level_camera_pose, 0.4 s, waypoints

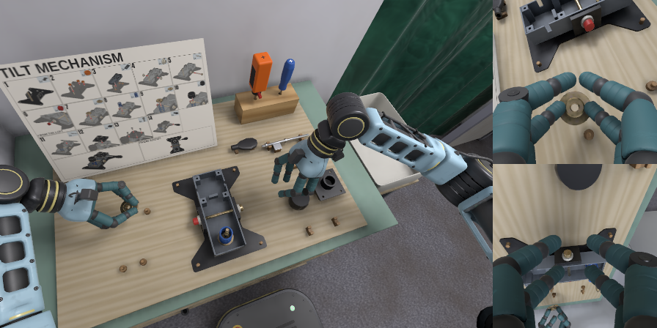R 154 562 254, -31 92 -23, 33 -12 -94, 24, tips 19 -21 131, 19 20 132, -19 18 131, -19 -19 131. L -203 591 199, 72 68 14, 0 20 -98, 2, tips 19 12 129, 19 -7 127, -19 -18 131, -19 18 131. Base. Camera 692, 9 87 48, 99 -11 0
R538640313469592477533488406024t500500500i500500500m500500500r500500500 L449648300572568514500520402002t500500500i500500500m500500500r500500500 B500500500

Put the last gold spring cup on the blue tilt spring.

R540633322425540447543469415036t500495500i500506500m500507500r500493500 L472646303579558520464570438001m500511496r500489496
